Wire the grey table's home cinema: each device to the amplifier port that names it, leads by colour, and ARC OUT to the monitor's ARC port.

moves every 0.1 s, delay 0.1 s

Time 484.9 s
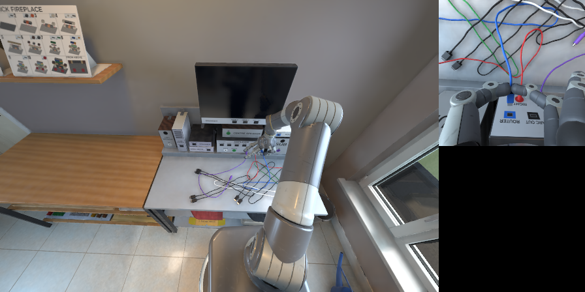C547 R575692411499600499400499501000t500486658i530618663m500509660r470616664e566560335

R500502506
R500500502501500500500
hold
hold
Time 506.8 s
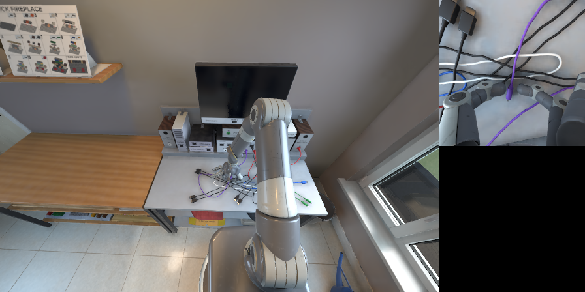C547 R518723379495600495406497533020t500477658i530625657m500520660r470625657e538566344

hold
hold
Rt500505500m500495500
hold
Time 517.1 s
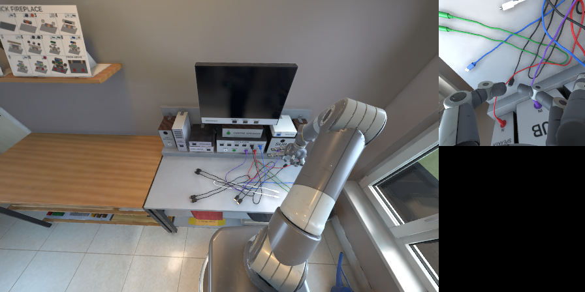C547 R615692387504600507428498570020t500478658i530625657m500520660r470625656e580553320

R509502463499532501500e488489495
R509503464499532500500e492491495
R510505464499532500500e494493496
R511506465500533500500
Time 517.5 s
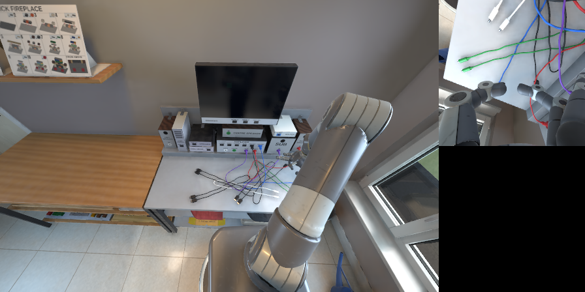C547 R619693371506600504471498596020t500478658i530625657m500520660r470625657e576548318

R510507465500533500500
R510507465500532500500
R511509465500532500500
R511511465500532500500
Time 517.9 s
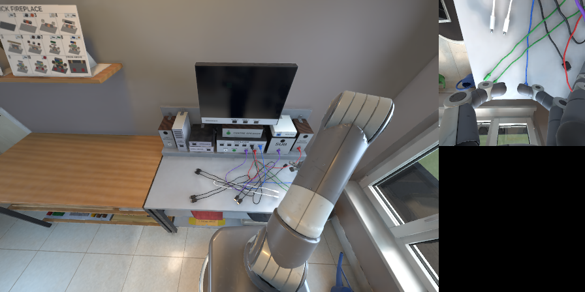C547 R624697353508600501528497596020t500478658i530625657m500520660r470625657e575547317

R511512467500531500500
R510513472500528500500
R506514481500521500500
R503513490500514500500
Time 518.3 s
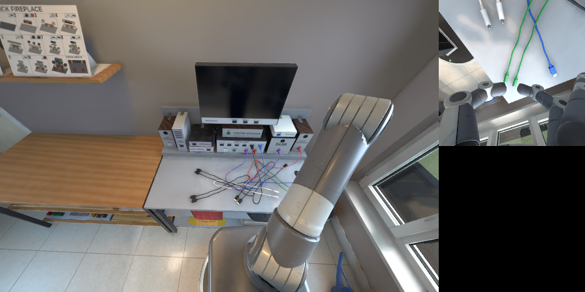C547 R627702343507600499560497580020t500478658i530625657m500520660r470625657e577549318

R501511496500507500500
R500511499
hold
hold
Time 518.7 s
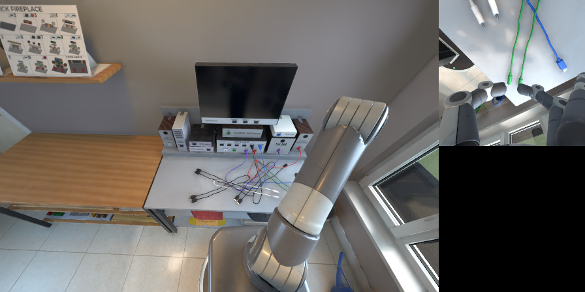C547 R628707342507600498565497576020t500478658i530625657m500520660r470625657e579552320

R500500500
hold
hold
hold
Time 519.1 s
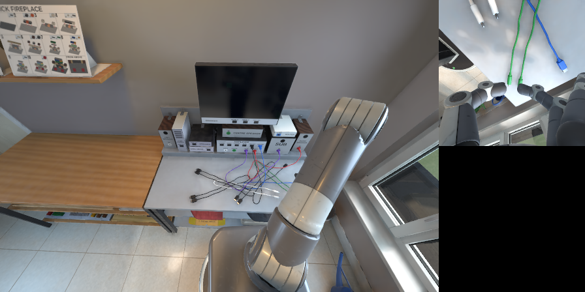C547 R628707342507600498565497576020t500478658i530625657m500520660r470625657e579552320

R501510499500502500500
R503522498499504500500
R504529497499504500500
R503530497500504499500
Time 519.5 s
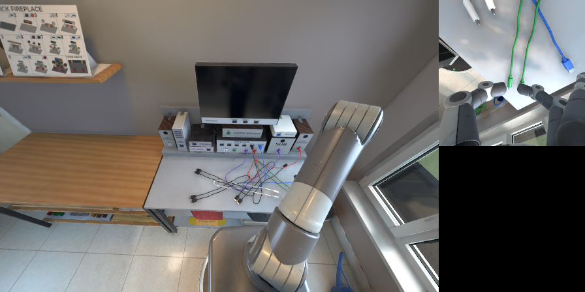C547 R629717341507600497569498573020t500478658i530625657m500520660r470625657e583558324

R502526497
R500520498501501500500
R500514500
R500510500
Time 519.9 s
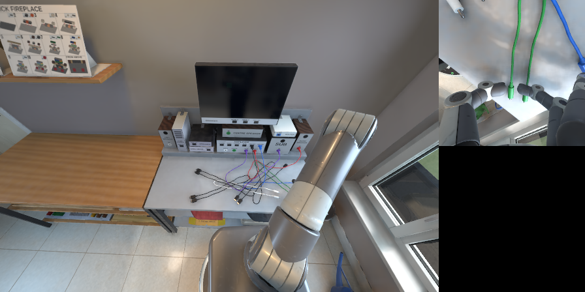C547 R629724341507600498570497572020t500478658i530625657m500520660r470625657e588565326

hold
R500501500
hold
Rt500504500m500496500
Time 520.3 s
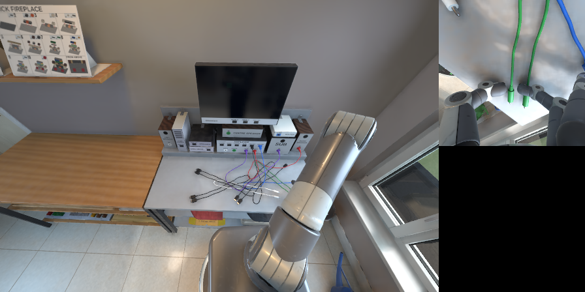C547 R629726341507600498570497572019t500478658i530625657m500520660r470625657e588566326

Rt500505500m500495500
Rm500495500
Rt500504500m500495500
Rt500503500m500495500
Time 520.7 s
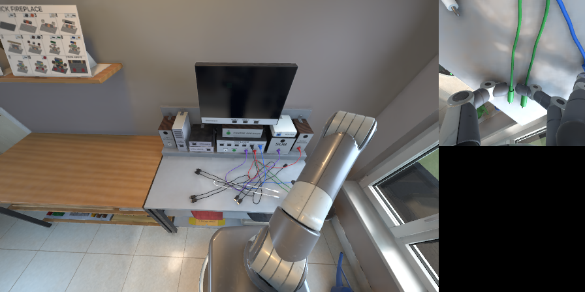C547 R629726341507600498570496572010t500482658i530625657m500515660r470625657e588566326

Rt500503500m500495500
Rt500504500m500495500
Rt500504500m500495500
Rt500501500m500495500
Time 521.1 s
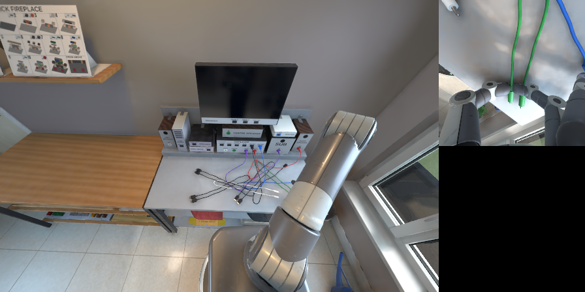C547 R629726341507600498570496572002t500485658i530625657m500510660r470625657e588566326

Rt500504497i500498501m500492496r500498501
Ri500496504m500494496r500496504
Rt500504498i500494505m500495497r500495504
Ri500492506m500494496r500492506
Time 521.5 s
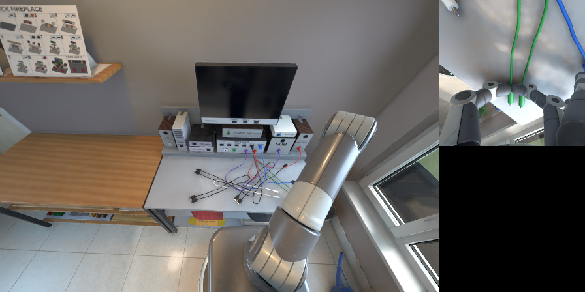C547 R629726341507600498570497572000t500486658i530622660m500509660r470622660e588566326

Rt500504498i500492506m500493496r500492506
Rt500505498i500492506r500492506
Rt500505497i500492505m500492495r500492505
Rt500506497i500492505m500491495r500492505
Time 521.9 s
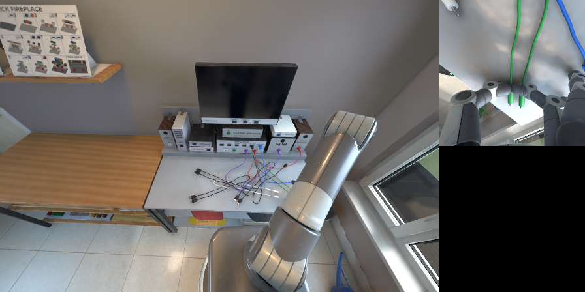C547 R629726341507600498570496572000t500486658i530613666m500509660r470612667e588566326

Ri500492505r500492505
Ri500493504m500490494
Rt500507496m500489493
Rm500488493r500499501
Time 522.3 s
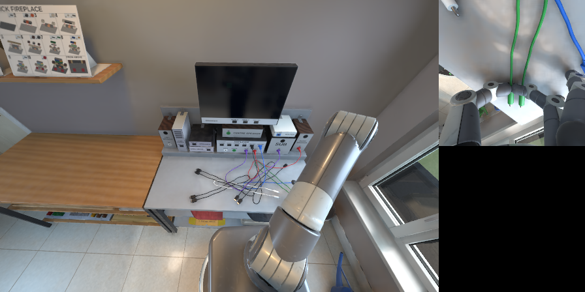C547 R630725341508600499570496572000t500487658i530609668m500509660r470605671e589566326

Rt500508496m500487493
Rm500486492
Rt500509495m500486491
Ri500495503m500485491r500498501
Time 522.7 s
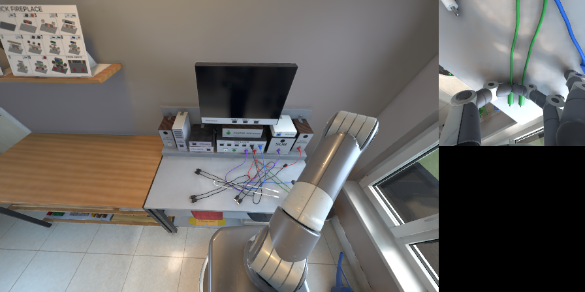C547 R630725341508600499570495572000t500487658i530609668m500509661r470605671e589565326

R499497499t500510494m500484490
R499491499
R499483501499497500500t500511494i500495503m500483489r500497501
R498474504499493500500i500495503m500482488r500497502
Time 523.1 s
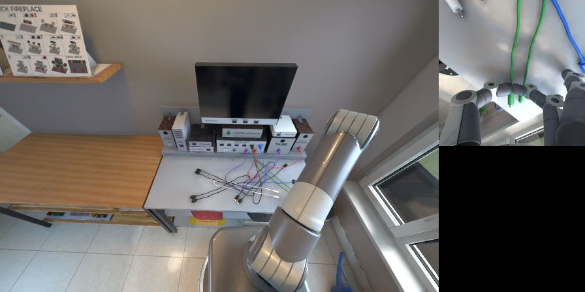C547 R629721341508600498568496573000t500487658i530604671m500508660r470603672e586562325

R495466508498485501500t500511493i500495503m500481488r500496502
R491460514498474501500
R489456518498468501500t500512492i500496502m500480486r500496501
R488455518498466501500
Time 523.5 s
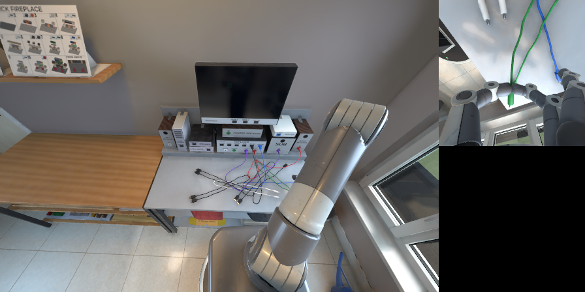C547 R626704346508600499539498592000t500487658i530599674m500508661r470599674e578550318

R486458518498466501500t500513492i500496502m500479486r500497501
R484463519499466501500
R480468520499466500500
R475474520499466500500i500498501r500498501
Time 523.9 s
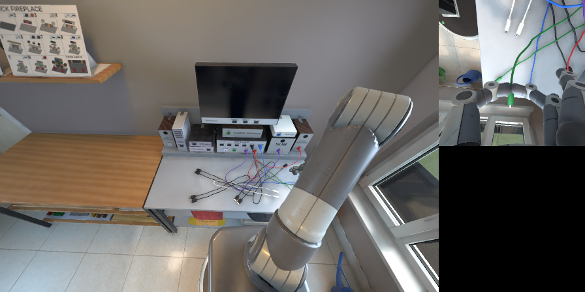C547 R618687355507600501486500599000t500487658i530596676m500508661r470596675e571540310

R471478521500466501500
R469480522500466501500
R467482521500466500500
R465484522500466500500
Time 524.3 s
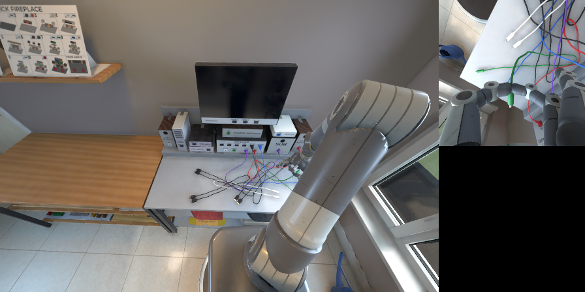C547 R605678365506600504437500578000t500487658i530595676m500508661r470595676e567536305

R460488522500468501500
R455495521500470501500
R451502519500473500500
R450507518500477500500
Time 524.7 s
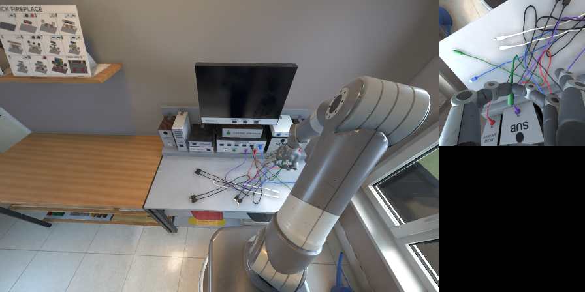C547 R585675374503600506409501541000t500487658i530595676m500508661r470595676e563534305

R449509517500479501500
R450510517500480501500
R450511517500483500500
R450513517500486500500
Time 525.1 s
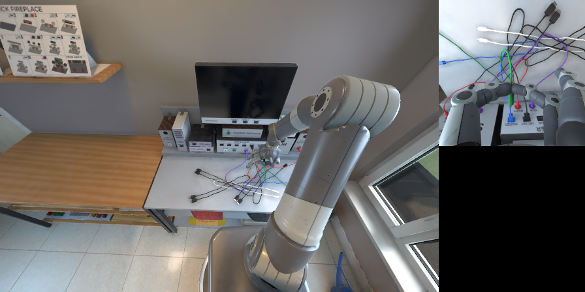C547 R563680382501600506401501512000t500487658i530595676m500508661r470595676e558537312

R450517517500490501500
R452519517501494501500
R453520517
R453521517501499500500e474516525
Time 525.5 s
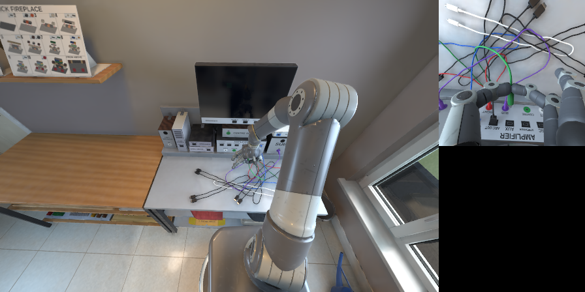C547 R541688390500600507400500501000t500487658i530595676m500508661r470595676e551543323

R460521521e476520526
R471521527500501501500e484524527
R484525532
R494530535500502501500
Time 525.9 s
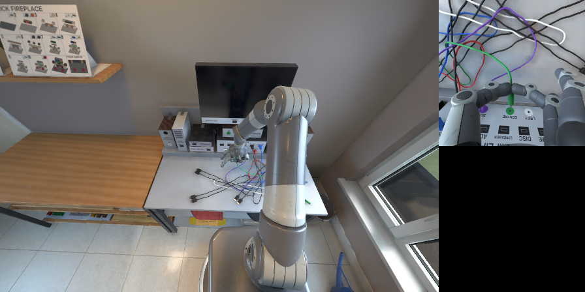C547 R528698402500600506400500502000t500487658i530595676m500508661r470595676e543554335

R499528532500502501500
R501520526
R501511520
R501505514
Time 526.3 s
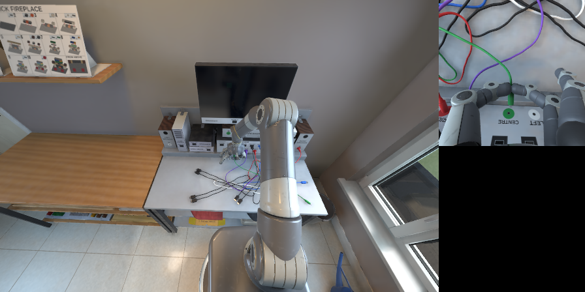C547 R528708414499600505400499503000t500487658i530595676m500508661r470595676e543566344

R501502509
hold
hold
hold
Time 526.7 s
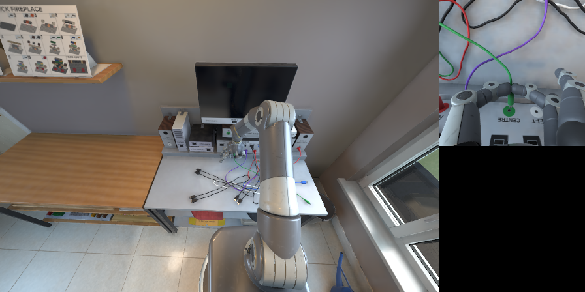C547 R528708416499600506400499503000t500487658i530595676m500508661r470595676e543568345

hold
R500500501
R501501506500501501500
R502502510500500502500
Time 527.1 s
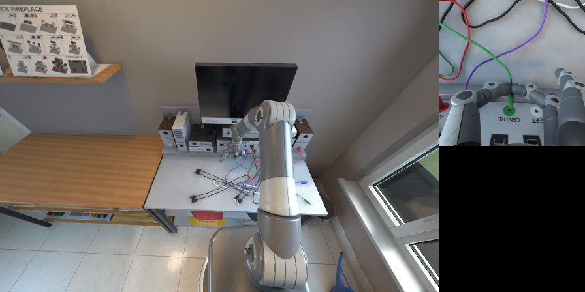C547 R528709417499600506400498504000t500487658i530595676m500508661r470595676e544569346

R503503510500500502500
R502503506
R500503505500500501500
R499502505
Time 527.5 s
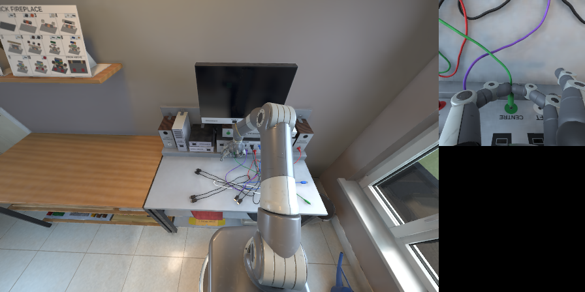C547 R529710420496600506400496504000t500487658i530595676m500508661r470595676e546572347

R500501505
R500500505
hold
hold
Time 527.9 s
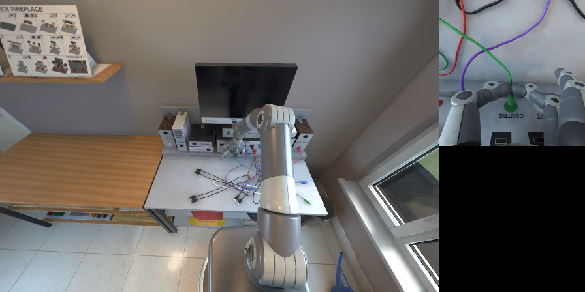C547 R529710422496600505400496504000t500487658i530595676m500508661r470595676e546573348

hold
Rt500512493m500481487
Rt500509494i500499500m500484490r500499501
R500495502t500508495m500487492
R500492502t500507496m500488493
R499490504t500506497m500490494
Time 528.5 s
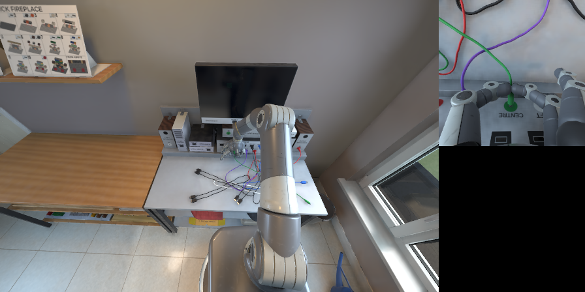C547 R529709422496600505400496504000t500487658i530594676m500509661r470594677e546573348

R499490505t500505497m500491495
R500492509i500501500
R501495512m500491495
R501497514m500492495
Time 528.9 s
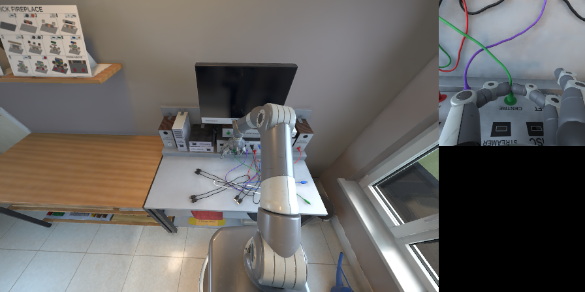C546 R529707424496600505400496504000t500486659i530595676m500509662r470594677e546573348

R501497516t500505497r500501500
R501497516i500501500r500501499
Ri500501499r500502499
Ri500502499r500502499
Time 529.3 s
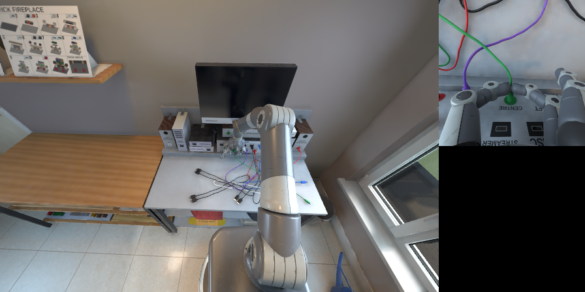C546 R529707425496600505400495503000t500486659i530596676m500509662r470595676e546574349

R500495516
R500495515501501499500i500503499m500493495r500503498
R500496512t500502497i500509496m500496496r500506497
R500498508500501500500t500498499i500518489m500503498r500512493
R500499504t500495499i500522485m500507498r500525485
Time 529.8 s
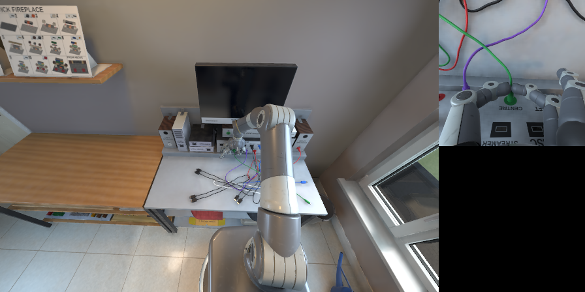C546 R529707424496600505400496503000t500486659i530602673m500509661r470597675e546573349

R500499502500500500500t500494499i500519486m500508499r500518489
R500499501t500494500i500513490r500515490
R501498501t500495500r500511491
R501491497
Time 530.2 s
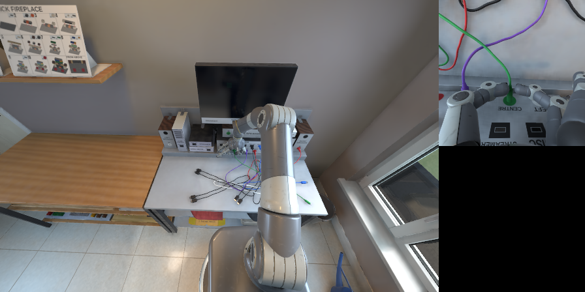C547 R529708423495600505400495502013t500481658i530623658m500517660r470618663e547573348

R501483491t500499500r500509492
R500480479500498500500t500501500r500503497
R500481469500493499500r500500499
R501484460500488499500r500498502
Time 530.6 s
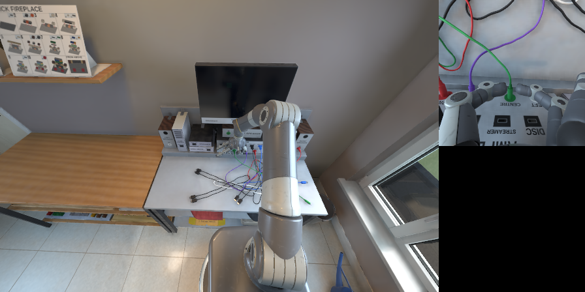C547 R529701417496600505400496499015t500480657i530625657m500517660r470627655e547563341

R501487454501485498500
R501488451501483498500
R501489452501481498500
R509494460500478499500
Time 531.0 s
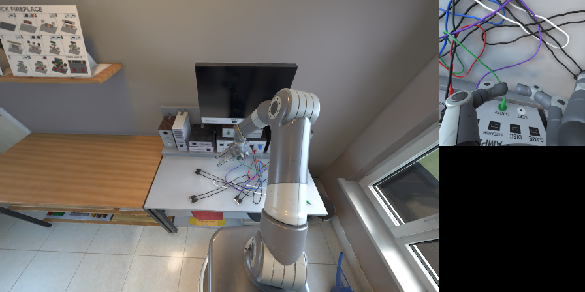C547 R529695397497600507403499475014t500480657i530625657m500517660r470625656e549549329

R517499467499474500500
R524503472499470501500
R526504473499469501500
R526506474498469501500
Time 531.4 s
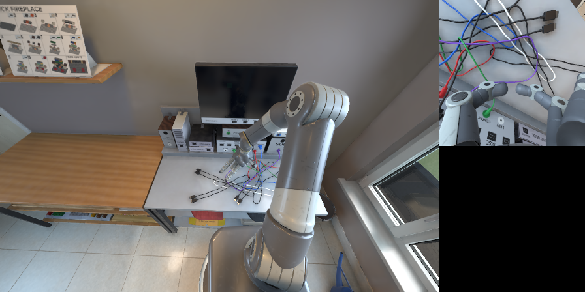C547 R537694382495600505422499437014t500480657i530625657m500517660r470625657e561545322

R526507475498469501500
R525509475499471501500
R523511477499473500500
R517513483499478500500
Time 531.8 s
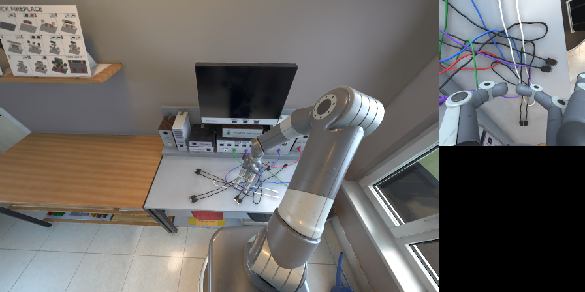C547 R548698370492600501458497409014t500480657i530625657m500517660r470625657e573547318

R510515490499484500500
R504514496499492500500
R501511499
hold
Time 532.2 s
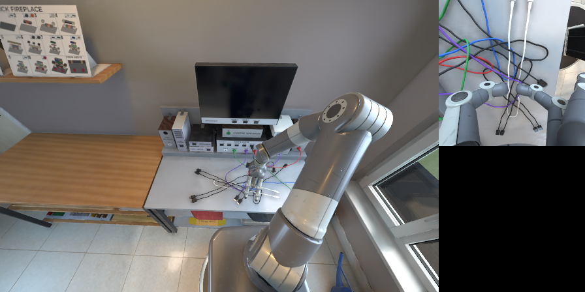C547 R551704366492600498478496403014t500480657i530625657m500517660r470625657e577551320

R500501500
R500500500
hold
hold
R509505499500497500500
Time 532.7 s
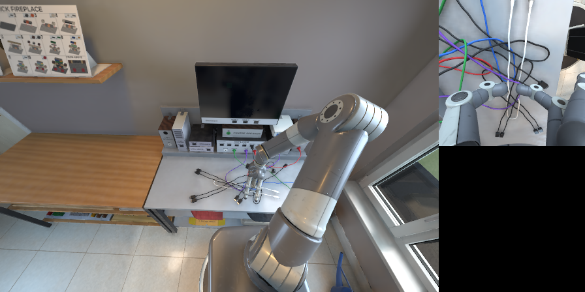C547 R552705366492600498477496403014t500480657i530625657m500517660r470625657e577551321

R517512497500495500500
R516518498500496500500
R509522500
R502523500500501500500
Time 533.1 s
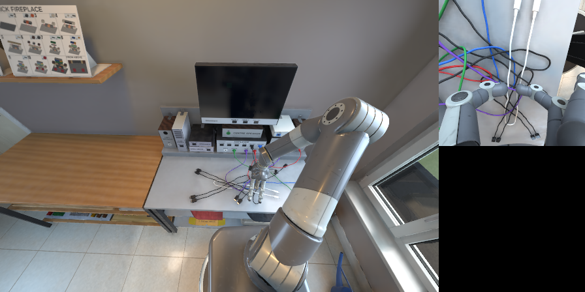C547 R557711366492600497483496402014t500480657i530625657m500517660r470625657e581557324

R498522501500503500500
R494517503501504499500
R489512504501505499500
R489509503500504500500
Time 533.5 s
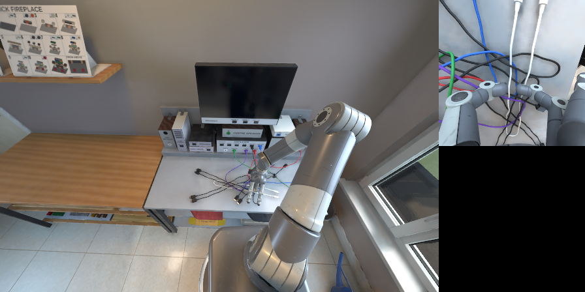C547 R555720367492600498478496402014t500480657i530625657m500517660r470625657e578562330

R493509502500503500500
R497509501
R499509501
R500506500
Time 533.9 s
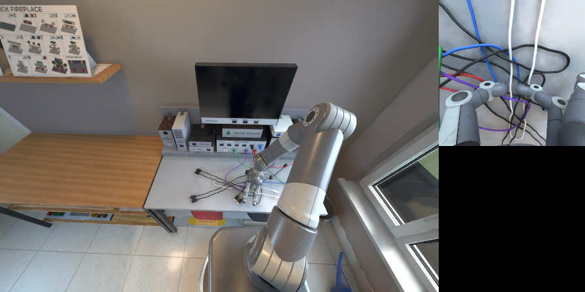C547 R553724367492600498474496403014t500480657i530625657m500517660r470625657e576565333

hold
Rt500501501
Rt500504501m500496501
Rt500505500
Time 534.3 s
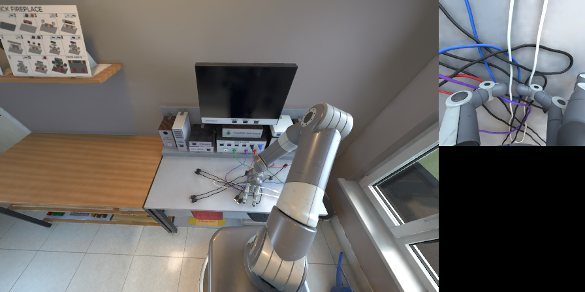C547 R553725368492600499474497403014t500481658i530625657m500517660r470625657e576565334

R500500500t500505500m500496501
Rt500504500m500495500
Rt500504500m500494500
Rt500504500
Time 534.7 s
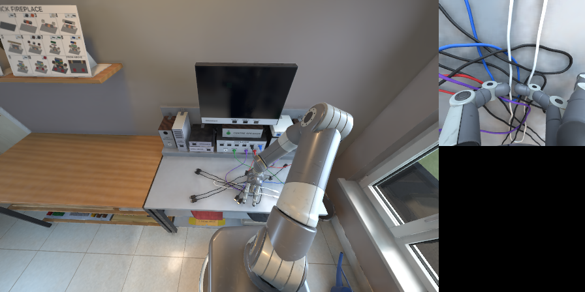C547 R553725367492600498474497403005t500486658i530625657m500513661r470625657e576565334

Rt500504500m500494500
Rt500504500m500494500
Rt500504499m500494499
Rt500505499m500499499
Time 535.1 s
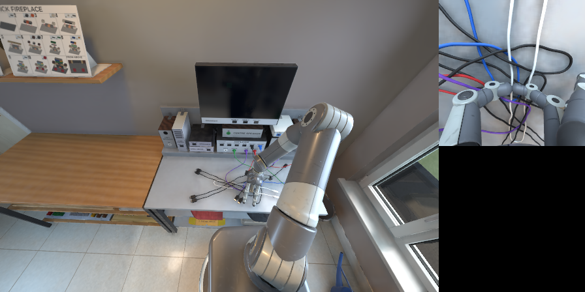C547 R553724368492600498474497403000t500490659i530625657m500510662r470625657e576565334

Rt500502498m500495497
Rt500505496i500496504m500489494r500497503
Rt500508494i500493506m500484490r500493506
Rt500509494i500493506m500482490r500491508
Ri500492506r500492507
Ri500492506m500483490r500492506
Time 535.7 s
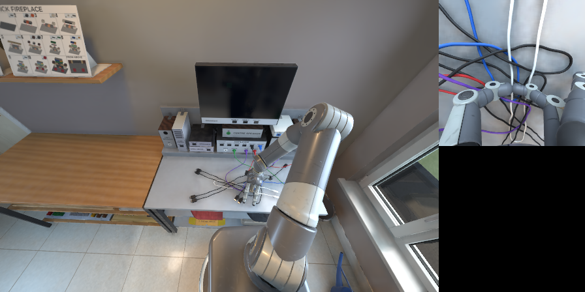C547 R553725367492600498474496403000t500490658i530619662m500509661r470618663e576565334

R500500500t500510493i500492506m500481488r500492506
R499495499t500512491i500492505m500478485r500494504
R498489497t500513491i500492505r500494504
R493486492500498500500t500511492i500492505m500480487r500497502
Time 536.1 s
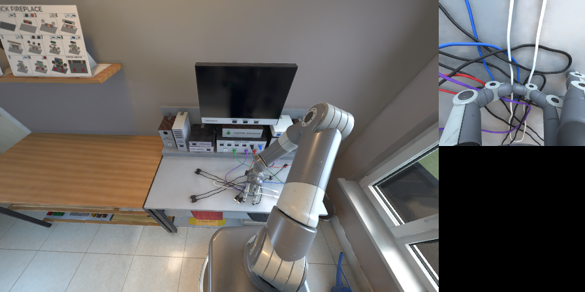C547 R553723367492600498474497403000t500490658i530609669m500509661r470610669e576563332

R488485488500497500500i500492505r500496502
R485486486500496500500i500493504
R484488484500495500500t500512492i500496502m500479486
R482491484499495500500r500496502
